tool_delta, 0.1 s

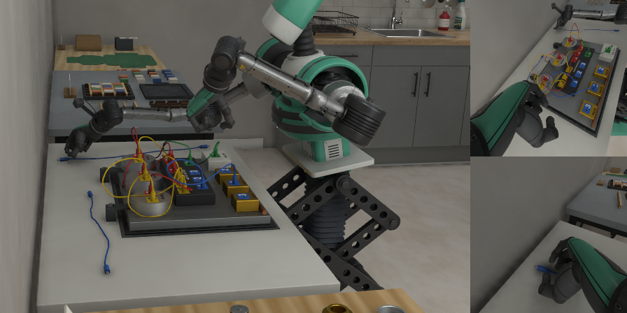R -502 664 2144, -48 84 -24, -43 0 90, 12, tips 18 28 107, 17 66 108, 7 44 74, -10 40 66, -21 39 59. L -25 419 1588, 37 90 23, 86 -25 -44, 12, tips 17 -28 106, 18 -66 107, 7 -44 74, -10 -40 66, -21 -39 60. Base. Camera 680, 1 29 96, 100 -4 0

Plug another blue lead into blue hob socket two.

R501501506499500501500t500500500i500500501m500500500r500500500l500500500 L500500500500500500501t500501500i500499500m500500500r500500500l500500500 B500500500
